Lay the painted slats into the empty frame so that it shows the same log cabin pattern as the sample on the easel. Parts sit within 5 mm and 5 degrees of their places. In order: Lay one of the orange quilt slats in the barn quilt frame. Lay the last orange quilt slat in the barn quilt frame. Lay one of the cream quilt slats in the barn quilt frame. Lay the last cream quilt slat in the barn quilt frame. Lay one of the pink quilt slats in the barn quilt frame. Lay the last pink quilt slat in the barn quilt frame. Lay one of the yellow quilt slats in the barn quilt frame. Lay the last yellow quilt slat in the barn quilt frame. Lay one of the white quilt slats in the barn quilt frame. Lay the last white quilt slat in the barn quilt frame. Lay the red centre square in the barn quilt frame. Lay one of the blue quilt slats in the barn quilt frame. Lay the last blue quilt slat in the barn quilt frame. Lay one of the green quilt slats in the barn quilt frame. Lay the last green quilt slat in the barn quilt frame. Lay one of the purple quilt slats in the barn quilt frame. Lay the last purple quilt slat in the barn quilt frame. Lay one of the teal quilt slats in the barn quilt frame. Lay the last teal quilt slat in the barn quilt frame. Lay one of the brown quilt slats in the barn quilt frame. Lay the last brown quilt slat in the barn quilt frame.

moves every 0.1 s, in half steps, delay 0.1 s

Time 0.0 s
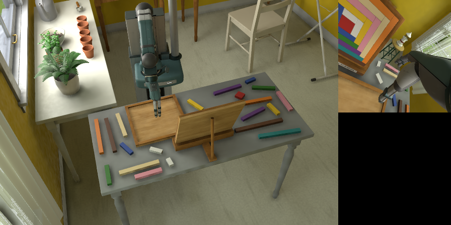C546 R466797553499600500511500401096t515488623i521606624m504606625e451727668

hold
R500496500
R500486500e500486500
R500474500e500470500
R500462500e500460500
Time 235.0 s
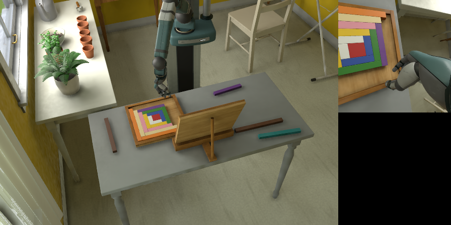C546 R482837619555580477429559538020t515522625i515571625m506543574e492716684

R623498535478412506500
R624500534478412506500
R626500533478410509500
R624502531478410509500
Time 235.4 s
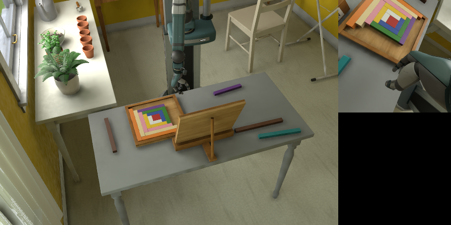C546 R509837628558581503422557475020t515522625i515571625m506543574e504708690

R626504533480410510500
R627508534478412511500
R628510533475412511500
R630514534475412511500
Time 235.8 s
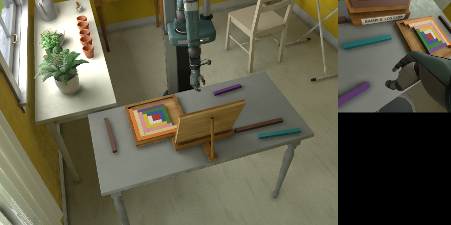C546 R535839636541588523455541421020t515522625i515571625m506543574e516706694

R631518536477412513500
R632524537474412513500
R629526540471414513500
R610524536477430510500
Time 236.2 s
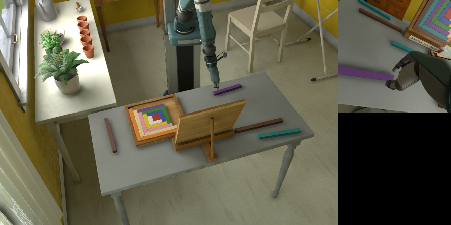C546 R560844644513596523513521403020t515522625i515571625m506543574e529709694

R583520527481450506500
R549524516489474502500
R521530505497492500500
R507536502
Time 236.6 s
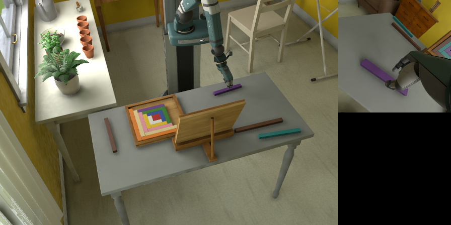C546 R571849647505598517536514408020t515522625i515571625m506543574e537713693

R503540500
R503536500
R500528500
R500516500
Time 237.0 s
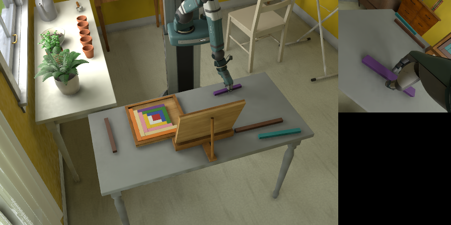C546 R571857647505598517535514408020t515522625i515571625m506543574e539717689

hold
hold
Rt500506500i500496500
hold
Rt500506500i500495500
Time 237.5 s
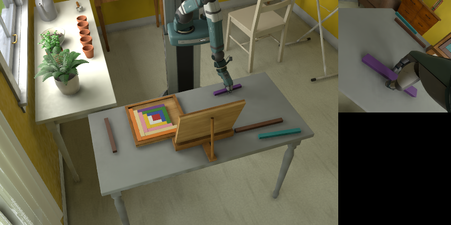C546 R571858647506598517535514407019t515523625i515571625m506543574e540719688

Rt500505500i500495500
Rt500505500i500495500
Rt500505500i500495500
Rt500503499i500497499
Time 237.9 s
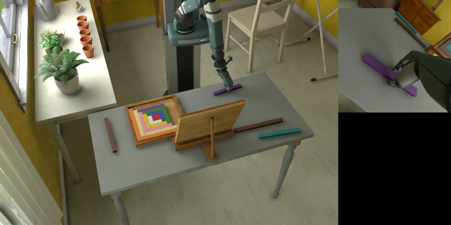C546 R571858647506598517535514407010t515530625i515566626m506543574e540719688

Rt501508497i501492497m500500498
Rt501512496i502488496m501500497
Rt501513496i502487496
R500498500m500500497
R500492500m500500497
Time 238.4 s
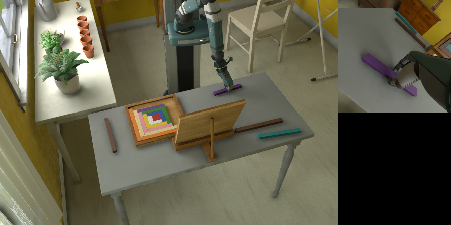C546 R571858647506598517535514407008t515531624i515565625m507543571e540719688

R500486500m500500497
R499472499m500500497
R495456497500498503500
R479442489500492508500m500500497
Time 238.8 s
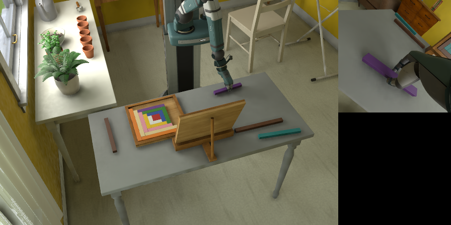C546 R571855647506598517535514407008t515531624i515565625m507543568e539716690

R459436475502484517500
R432448456506474527500m500500497
R408464442509462535500
R395480433512456538500
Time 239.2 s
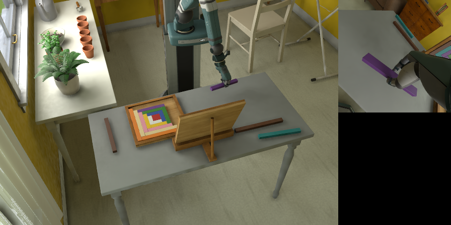C546 R562842642491598518544520412008t515531624i515565625m507543565e531709695

R386490430515452535500m500501499
R385496431518450529500
R385498431520448525500
R382502431521446521500
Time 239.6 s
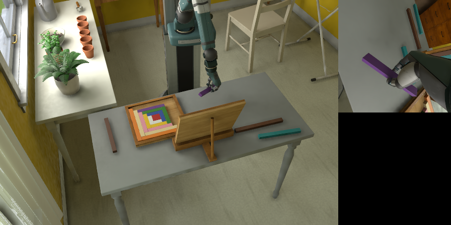C546 R538839628460590519564542435008t515531624i515565625m507544563e522711688

R381506432525444516500
R379508434525444510500
R380510435525444504500
R380512435527444500500
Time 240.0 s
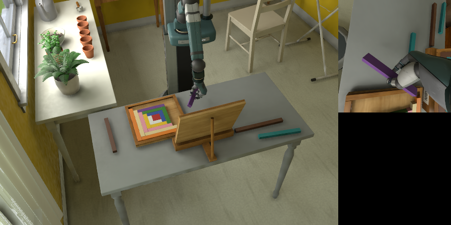C546 R509839611442580512578560480009t515531624i515565625m507544563e510725673

R387516437524444494500
R405516448520454493500
R433512464515466492500
R467506481507482496500
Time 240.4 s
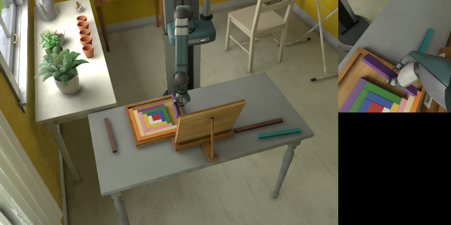C546 R486842598442581504580557520009t515531624i515565625m507544563e500742663

R492502494
hold
hold
hold
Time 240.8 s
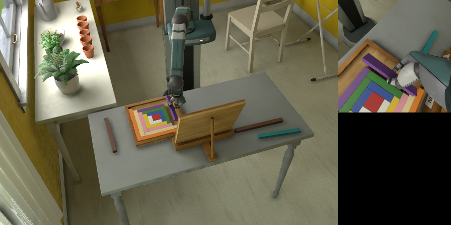C546 R483843597442582503580555525009t515531624i515565625m507544563e499744663

R501500499
R501506499
R501514499
R501524499
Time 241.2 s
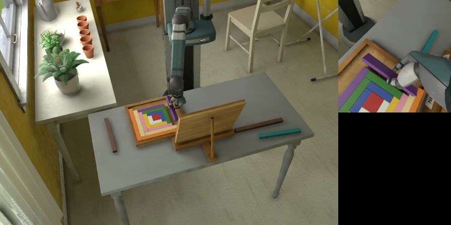C546 R483844596442582503580555525009t515531624i515565625m507544563e499745662

R501534499
R500536497
R499532496
R499522499
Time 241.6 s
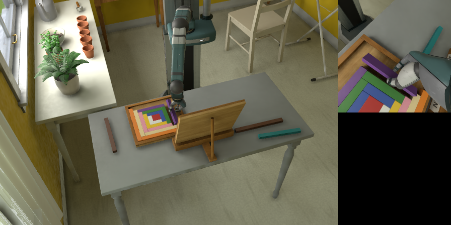C546 R483852596442582503580555525009t515531624i515565625m507544563e499750660

R499510499
R500502497
hold
hold
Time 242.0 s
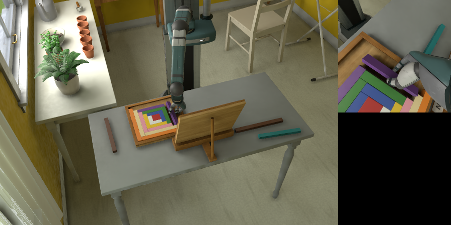C546 R483853595442582503580555525008t516531624i515565625m507544563e499751660

R500498500t500509498i501491498
R500496500499502501500t500503499i500497499
R500496500499504501500t500499500i500501500
R499498499t500497500i500503500
R495498497t500495500i500504500
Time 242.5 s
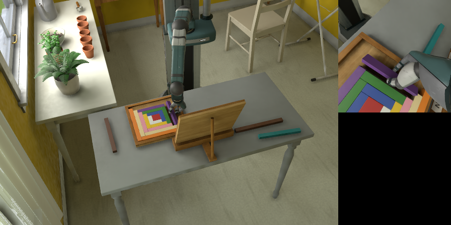C546 R483852595442581503580556523011t515530624i515566625m507544563e499751660

R489500497
R486500496t500495500m500499503
R485500495500500500500m500499506
R486500496
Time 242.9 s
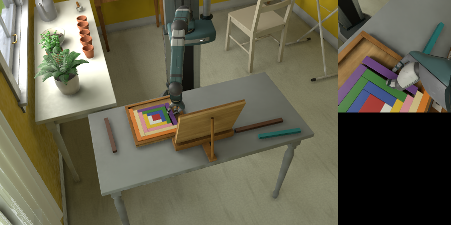C546 R481852594442582504580556523017t515525624i515570625m507544565e498752660

R490500498
hold
R497500500
hold
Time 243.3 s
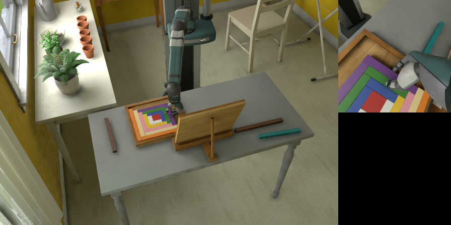C546 R479852594442582504580555523019t515523624i515572625m507543569e497753660

R499500499i500498500
hold
Rt500499500m500500501
R503500500500500500500m500500503
R507496502m500500504
R507492502m500500502
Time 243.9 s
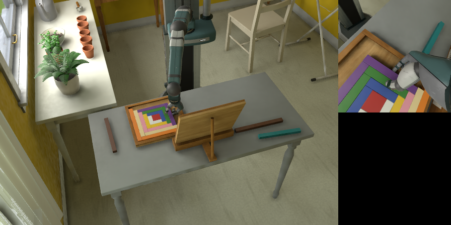C546 R480852594442582504580555523019t515523624i515571625m507543571e497753660

R503486500i501500500m500500502
R500474500i500501500m500500502
R504462502499502501500
R521452500494512503500
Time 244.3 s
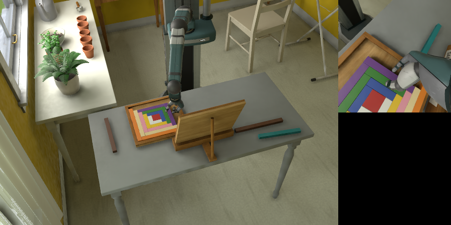C546 R480846594442582503580556522019t515523624i515571625m507543574e498748661

R546448497488526505500
R578460495478548509500
R605476492470568505500
R619490493465578499500
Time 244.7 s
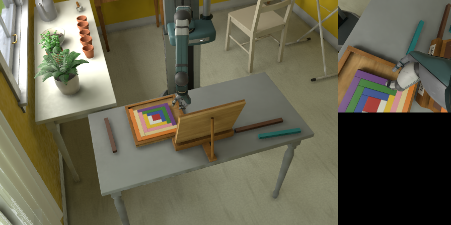C546 R497838593441580511578560485019t515523624i515571625m507543574e506736666

R622500493464580492500
R621506491464580484500
R619512493466580474500
R619522495468578467500
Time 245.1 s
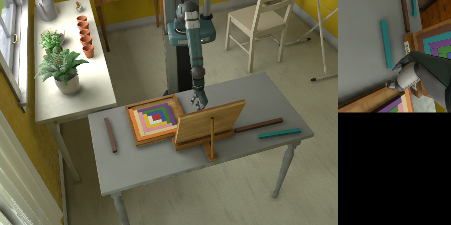C546 R523839592461590520557541428019t515523624i515571625m507543574e516728671

R613532498470572463500
R591532500477558465500
R567530500483542472500
R537530499491522484500
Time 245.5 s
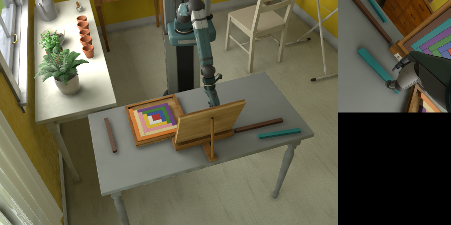C546 R544846591493599514526516405019t515523624i515571625m507543574e522728673

R514532501
R503538500
R500540500
R501536501
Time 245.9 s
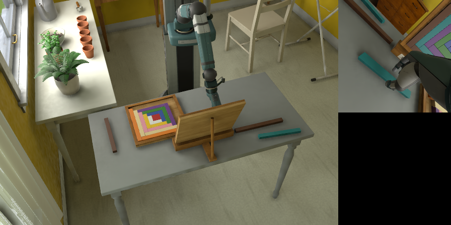C546 R546853591496599514523514404019t515523624i515571625m507543574e524732671

R500528500
R499516501
hold
hold
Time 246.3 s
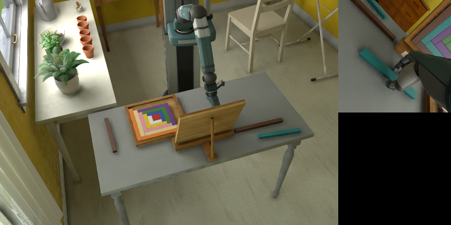C546 R546858591496599513523514404019t515523624i515571625m507543574e524735668

hold
Rt500504500i500495500
hold
Rt500504500i500495500
Rt500504500i500495500
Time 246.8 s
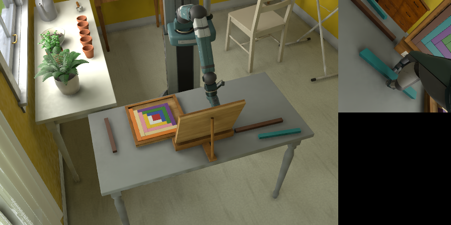C546 R546858592496599513523514404014t515526624i515567625m507543574e524735668

Ri500495500
Rt500503500i500495500
Rt500501500i500497499
Rt500506499i501493498m500500499
Rt501511497i502489496m500500497
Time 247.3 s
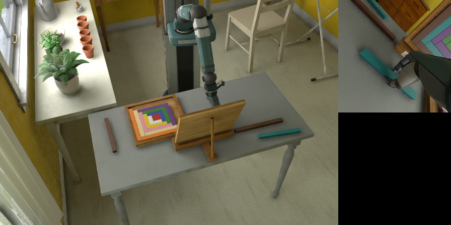C546 R546858592496599513523514404011t515527624i515564626m507543574e524735668

Rt501513496i502488496
Rt501514496i502487496m500500497
R500494500m500500497
R500486500m500500497
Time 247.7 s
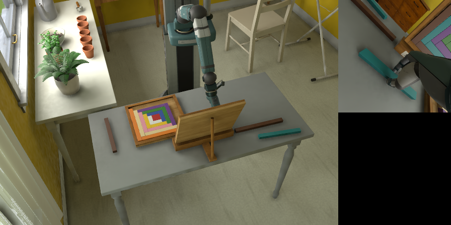C546 R545858592496599513523514404009t515529624i515563625m507543571e524735668

R500472500m500500497
R496458501501504499500
R481442503506514495500m500500497
R463430506512526492500
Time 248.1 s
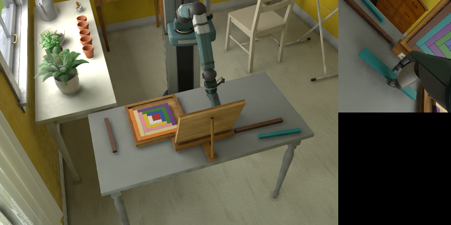C546 R545850592497599514521515403009t515529624i515563625m507543568e523732670

R434434513521548487500
R408442517529568482500m500500497
R394456522532578482500
R390470523532582482500
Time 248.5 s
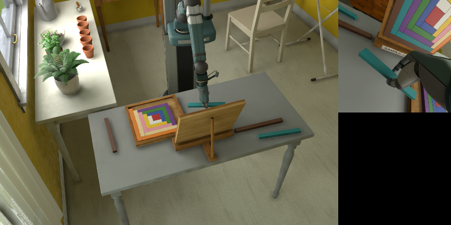C546 R527836596521593529477534409009t515529624i515563625m507544564e513721676

R389480526532586485500m500501499
R388486528532586488500
R388490530530586489500
R389494532530586492500
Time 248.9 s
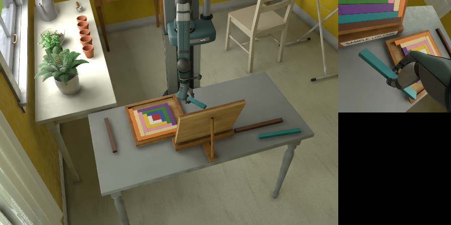C546 R507832601546584528437553443009t515529624i515563625m507544563e505720677

R392498532532586493500
R395500532531586496500
R398502532531586499500
R399504534533584500500
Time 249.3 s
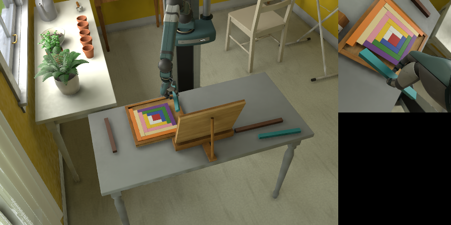C546 R484831608562578510422562505009t515529624i515563625m507544563e493722677

R400506533535584503500
R402508531537584505500
R403510530538584509500
R405514529538580509500
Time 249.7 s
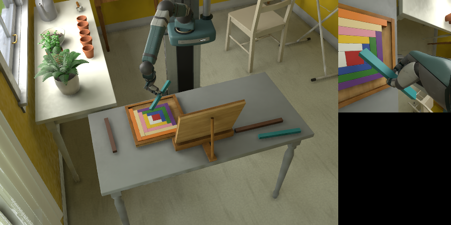C546 R461832614559580490443550565009t515529624i515563625m507544563e481729675

R422514524532564509500
R445510517525546507500
R474504507515524505500
hold
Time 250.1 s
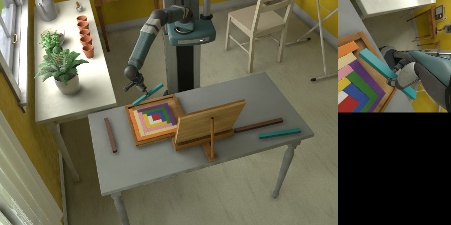C546 R445834619548586485476530592009t515529624i515563625m507544563e470741673

R501502499500500500500
hold
hold
hold
R501512499
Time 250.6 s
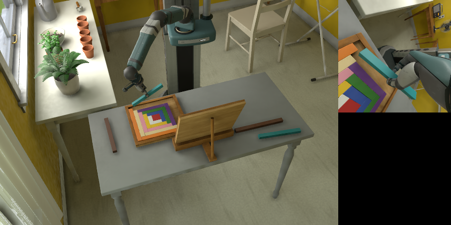C546 R445835619548586485476529593009t515529624i515563625m507544563e469743673

R501526499
R503538500
R503544500
R506546497501500501500
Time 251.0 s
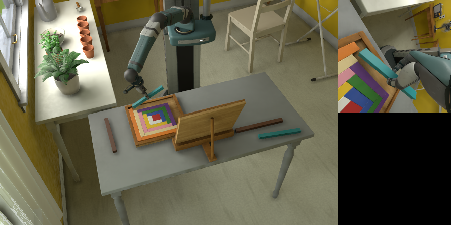C546 R446840619548586485476529593009t515529624i515563625m507544563e469746672

R510540494
R510538494
R506534495500502503500
R499522496
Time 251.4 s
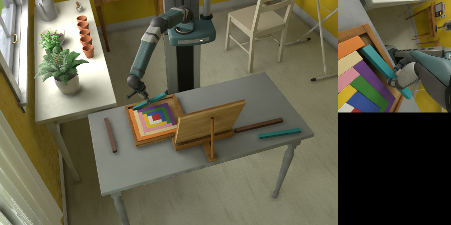C546 R448850618547587486476528593009t515529624i515563625m507544563e469753669

hold
R497500500
hold
R500500500
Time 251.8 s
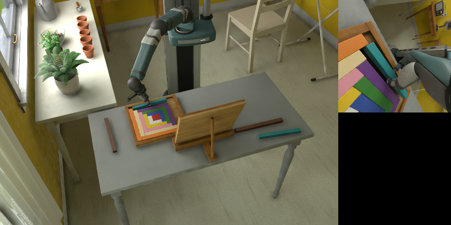C546 R447852617547587485477528593009t515529624i515563625m507544563e469754668

hold
Rt501510498i501491498
R500498500500498500500t500503499i500497499
R500496500500496497500t500499500i500501500
R499496501t500496500i500503500
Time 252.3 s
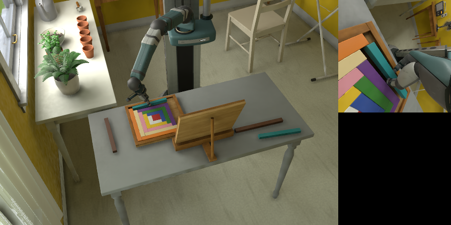C546 R447852617547587485476529593010t515529624i515564625m507544563e469754668

R500496500499498499500t500495500i500505500
R502498493t500494500i500506500m500501503
R502502487t500497500m499500506
R504508486501500501500m499500507
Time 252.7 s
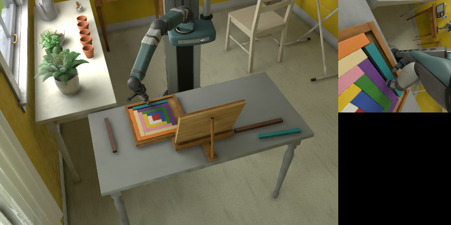C546 R448851616548587486475529592019t515523624i515570625m507545566e469755668

R505508485m499500506
R504504486
R501500489m500500502
R500500494m500500502
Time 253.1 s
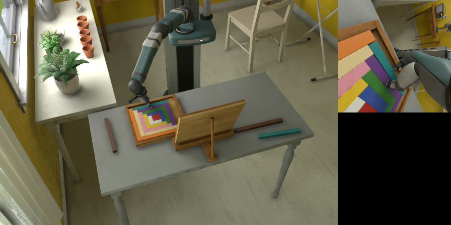C546 R448852613547587487474528592020t515523624i515572626m506545571e470759666

hold
Ri500498500m500500502
Ri500497500
Rt500499500
R498498504500502500500m500499501
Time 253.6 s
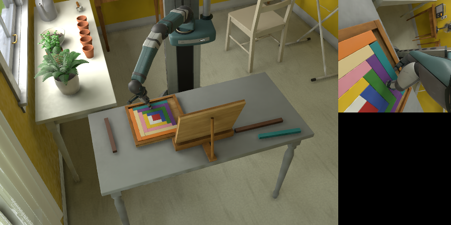C546 R448852612547587487474528592020t515523624i515572626m506544573e470759666

R498496507
R498492507i500498499
R500486503i500500499
R500474500i500501500
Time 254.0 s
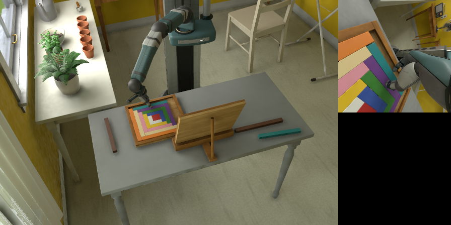C546 R448851614547587486475528593019t515522624i515570625m506543574e470757667

R504460502497496500500
R512444508490486498500
R525434513482472495500
R544440522471452491500
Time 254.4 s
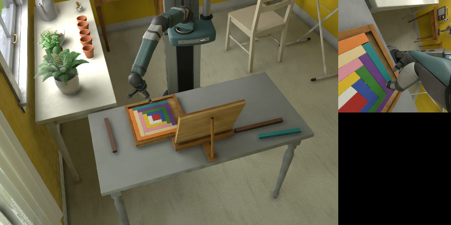C546 R451839615550585485466536587020t515522624i515571626m506543574e473743671

R558452529459432491500
R563466532458422492500
R565478531460420498500
R566488529463418501500
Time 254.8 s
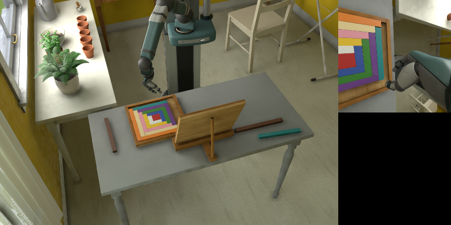C546 R465831622562578491431559542020t515522624i515571626m506543574e482720683

R566492529464416505500
R565496528467416508500
R565500528468416512500
R568502528469416517500
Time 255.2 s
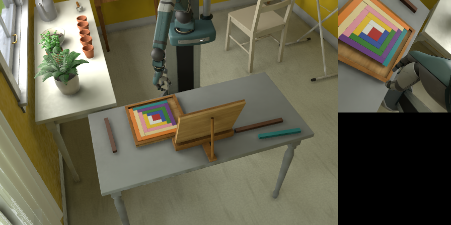C546 R478830628558581508421559484020t515522624i515571626m506543574e489711691

R565504528472420517500
R554504522478434517500
R540504515484452515500
R524502508491474508500
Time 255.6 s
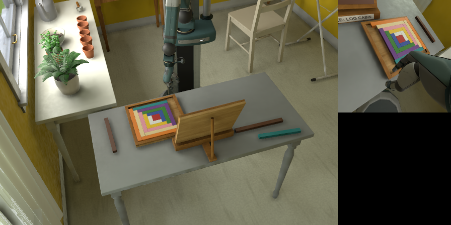C546 R489832634539590519438541434020t515522624i515571626m506543574e496704698

hold
hold
hold
R501500499 B501500501
